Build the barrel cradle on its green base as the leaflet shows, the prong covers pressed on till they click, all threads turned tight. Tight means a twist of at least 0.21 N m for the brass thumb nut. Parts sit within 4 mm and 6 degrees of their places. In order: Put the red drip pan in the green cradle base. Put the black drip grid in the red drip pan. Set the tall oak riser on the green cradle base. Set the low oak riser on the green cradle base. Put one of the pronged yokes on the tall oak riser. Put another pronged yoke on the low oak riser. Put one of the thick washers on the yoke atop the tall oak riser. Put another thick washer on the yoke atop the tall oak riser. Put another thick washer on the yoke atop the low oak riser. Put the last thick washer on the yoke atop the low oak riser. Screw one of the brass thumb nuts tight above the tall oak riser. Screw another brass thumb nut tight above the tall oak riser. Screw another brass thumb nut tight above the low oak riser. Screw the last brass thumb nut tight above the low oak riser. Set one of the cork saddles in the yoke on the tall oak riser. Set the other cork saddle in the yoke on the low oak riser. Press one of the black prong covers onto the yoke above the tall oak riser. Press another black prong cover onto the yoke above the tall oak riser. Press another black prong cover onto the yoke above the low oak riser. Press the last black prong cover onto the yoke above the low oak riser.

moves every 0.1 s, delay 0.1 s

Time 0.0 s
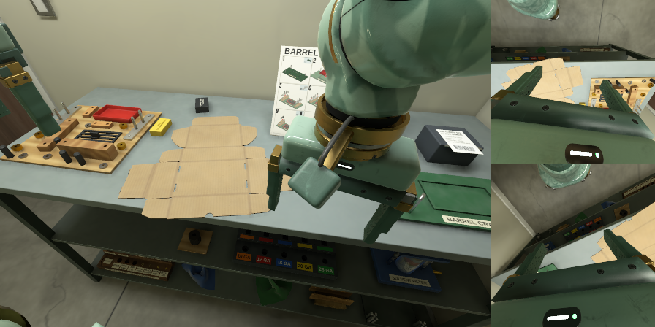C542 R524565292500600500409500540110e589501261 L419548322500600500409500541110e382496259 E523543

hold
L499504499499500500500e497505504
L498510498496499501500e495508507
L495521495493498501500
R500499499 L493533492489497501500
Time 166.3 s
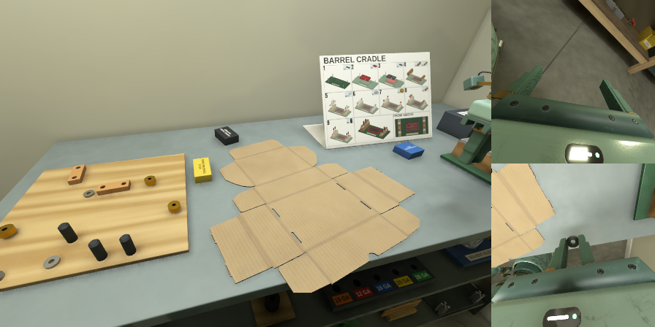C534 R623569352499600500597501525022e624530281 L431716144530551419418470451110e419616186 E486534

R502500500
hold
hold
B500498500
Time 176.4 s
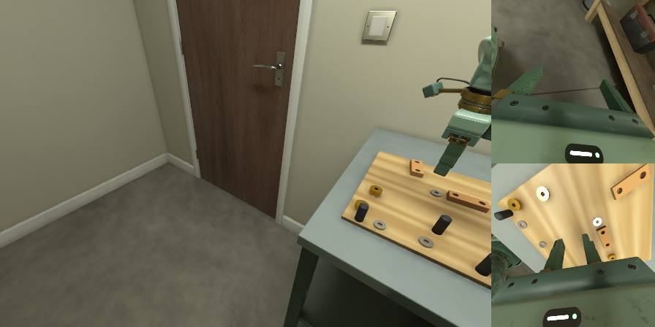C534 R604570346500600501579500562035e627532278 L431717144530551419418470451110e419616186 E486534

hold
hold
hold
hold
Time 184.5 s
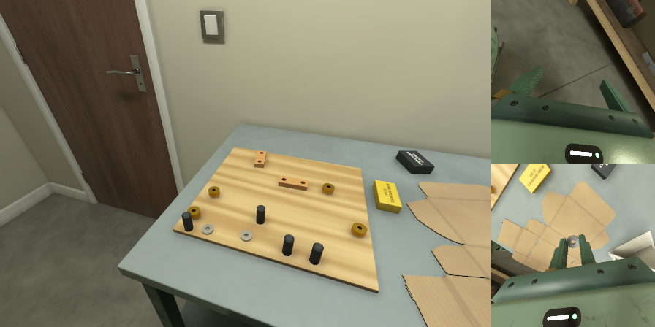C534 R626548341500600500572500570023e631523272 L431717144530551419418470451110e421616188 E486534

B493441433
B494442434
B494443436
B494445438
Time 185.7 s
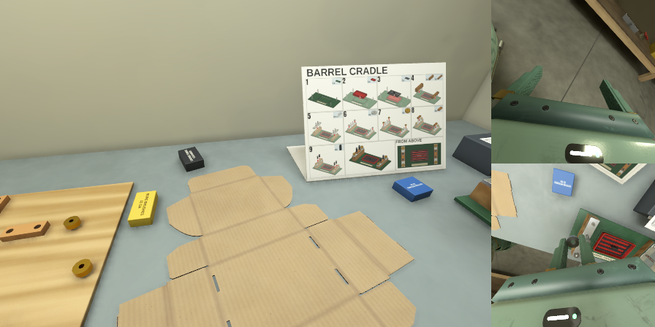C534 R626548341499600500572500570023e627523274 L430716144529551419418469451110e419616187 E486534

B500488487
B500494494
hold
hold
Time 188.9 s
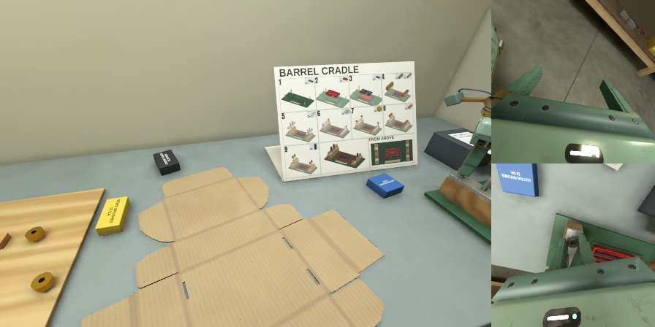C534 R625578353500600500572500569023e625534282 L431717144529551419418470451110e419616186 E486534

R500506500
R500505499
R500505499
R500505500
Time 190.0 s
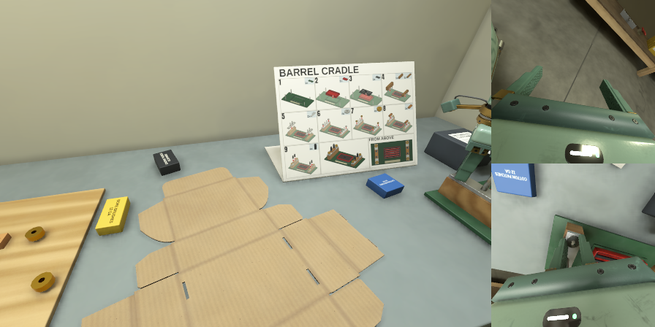C534 R625581354500600500572500569023e625535282 L431717144529551419418470451110e419616186 E486534

hold
hold
hold
hold
R500500500500500500512
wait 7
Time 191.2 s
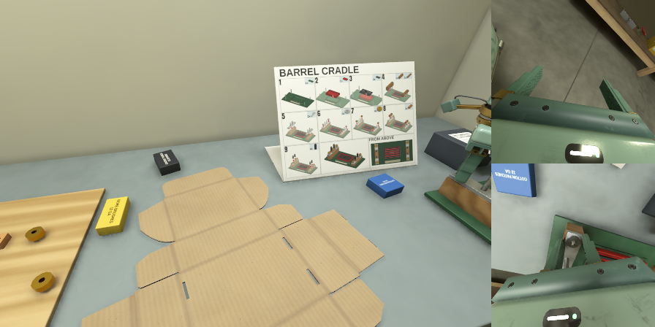C534 R625581354500600500572500569034e625535282 L431717144529551419418470451110e419616186 E486534

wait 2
R500498500
R500493500
R498486500
R493478499500501500500
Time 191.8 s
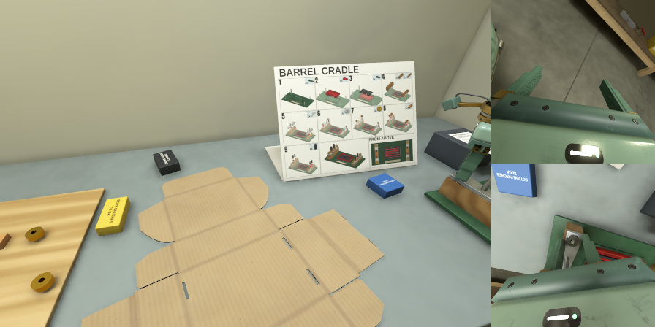C534 R625578354500600500572500569035e625534282 L431716144529551419418470451110e419616186 E486534

R484476498
R468482495500501500500
R453490493500502500500
R442496492500503500500
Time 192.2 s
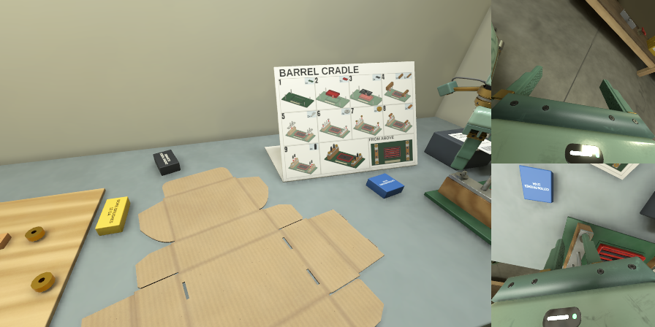C534 R613571352500600501574500568035e624532282 L431717144529551419418470451110e419616186 E486534

R437498492500503500500
R436500491500503501500
R435500491500503501500
R435500491500503501500
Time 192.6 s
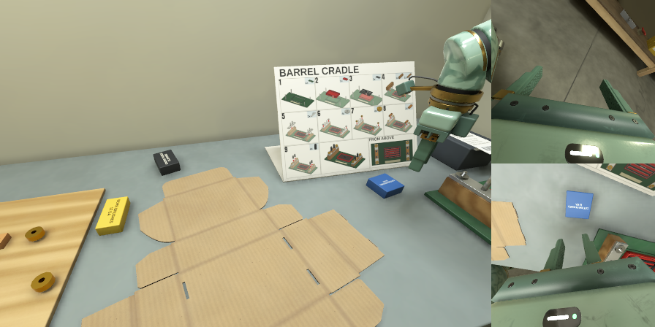C534 R586570349500600501577499564035e621531286 L431717144529551419418470451110e419616186 E486534

R437500491500503501500
R445500492499503501500
R454500493
R468500495500501501500e487495512
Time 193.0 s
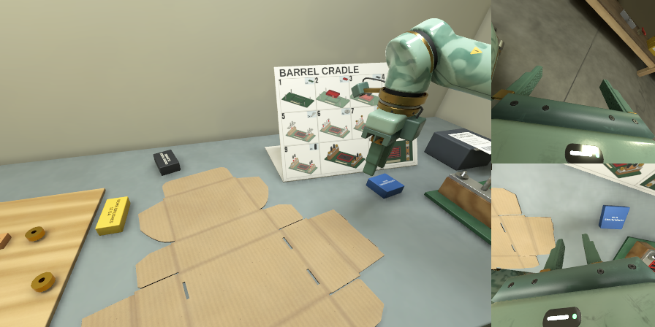C534 R563570345500600500579500561035e613529294 L431717144529551419418470451110e419616186 E486534

R481500497
R492499499
R497500499
hold
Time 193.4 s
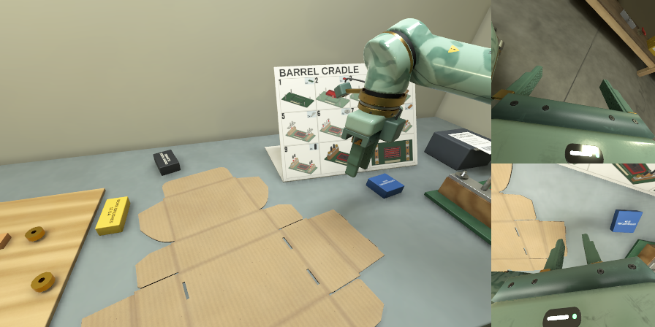C534 R558570345499600500579500561035e610528296 L431716144529551419418470451110e419616186 E486534

hold
hold
B498503504
B496509512
B493516520
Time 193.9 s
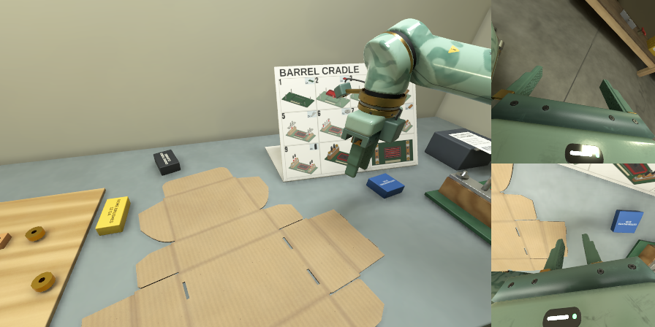C534 R558571345499600500579501561035e609528296 L430716144529551419418469451110e418616184 E486534

R498498499 B490522528
B487527535
B485531542
B483536548
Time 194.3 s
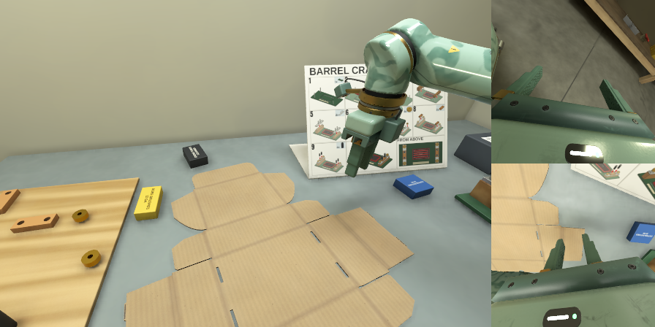C534 R558570345499600500579501561035e607528296 L430716144529551419418469451110e417616183 E486534

B480541554
B478544559
B476547563
B475549566
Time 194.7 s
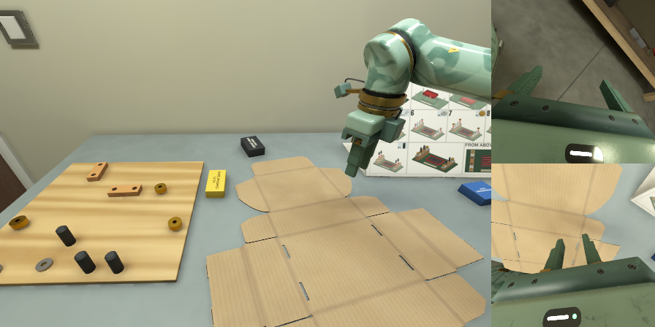C534 R558570345499600500579500561035e606528297 L431717144530551419418470451110e417616182 E486534

B474552569
B473553570
B473552570
B473552570
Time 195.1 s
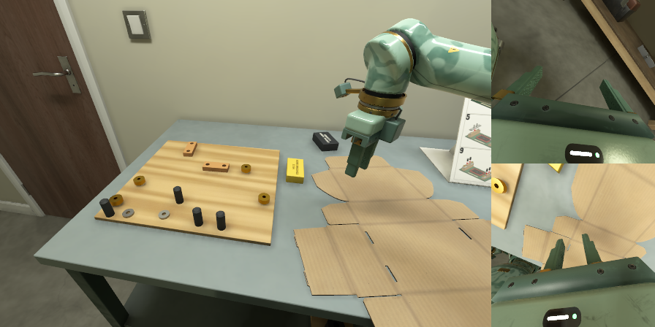C534 R558570345499600500579500561035e606528297 L431716144530551419418470451110e417616181 E486534

B474551568
B475550566
B477547563
B479543558
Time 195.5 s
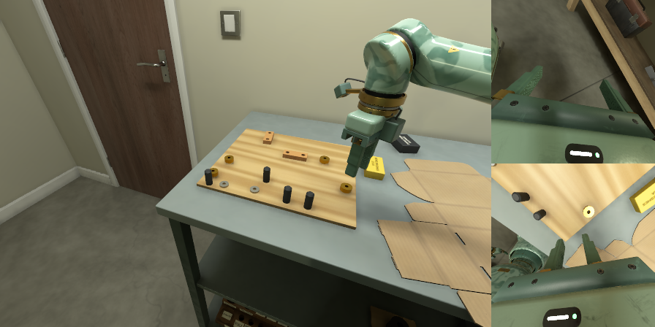C534 R558570345500600500579500561035e607528297 L431717144530551419418470451110e417616182 E486534

B480540553
B483535546
B485530540
B488525534
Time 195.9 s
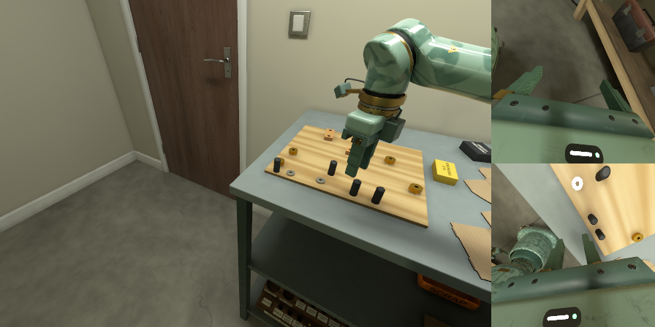C534 R558570345499600500579500561035e608528297 L431717144530551419418470451110e418616184 E486534

B491520526
B494514518
B497508510
hold
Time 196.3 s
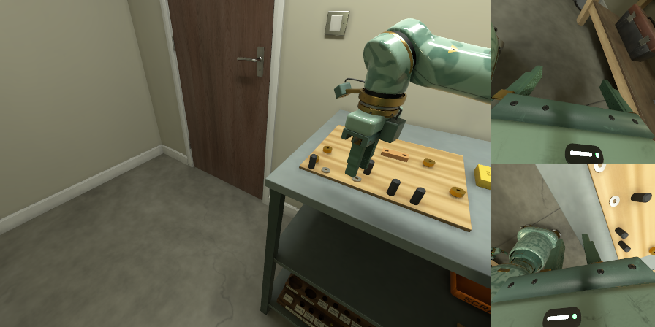C534 R558570345500600500579500561035e611528296 L431717144530551419418470451110e419616186 E486534

hold
hold
hold
hold
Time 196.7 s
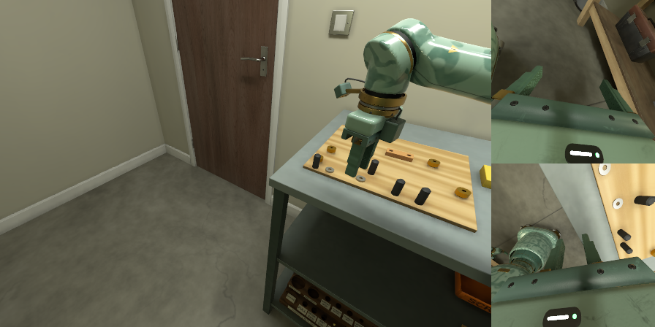C534 R558570345499600500579500561035e611528296 L431716144530551419418470451110e419616186 E486534

hold
R505500507
R511500516
R520500530500499500500
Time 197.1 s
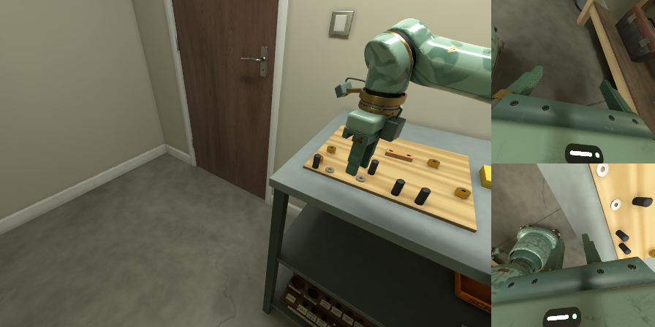C534 R560570348499600500579500561035e610528297 L431717144529551419418470451110e419616186 E486534

R528501540
R531505544
R529511541501499500500
R522519532
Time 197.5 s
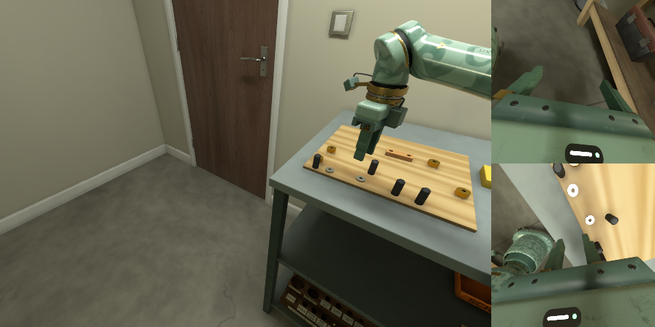C534 R572573365499600500578501562035e604528301 L431716144530551419418470451110e419616186 E486534

R515525521
R508523511
R503515504
R500507500
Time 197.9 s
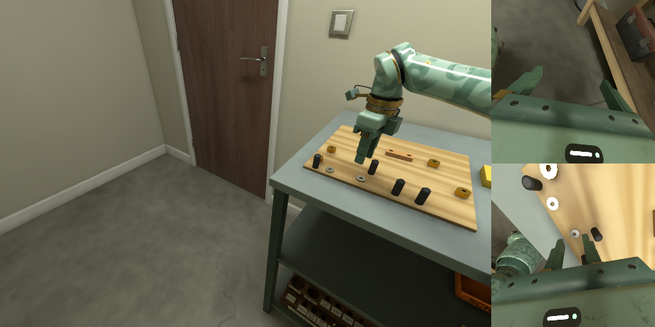C534 R576582371499600500578501562035e602532303 L431716144530551419418470451110e419616186 E486534

hold
hold
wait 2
R501504498
R503510497
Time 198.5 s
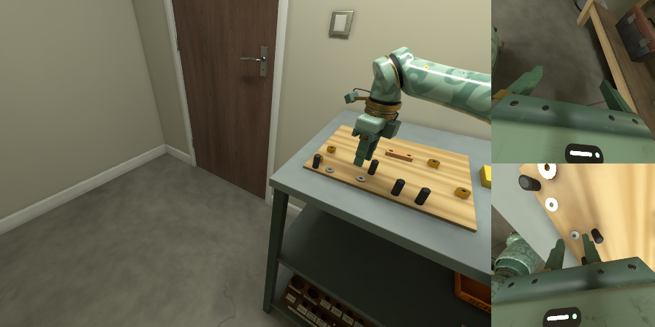C534 R576583371499600501578500562035e603533303 L431717144529551419418470451110e419616186 E486534

R504517495500501500500
R504522495
R503522496
R501518498
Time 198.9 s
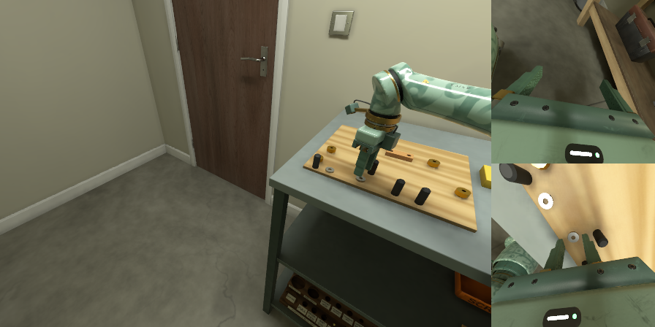C534 R577592369499600501579500562035e606537302 L431716144529551419418470451110e419616186 E486534

R500512499
R500508499
hold
hold
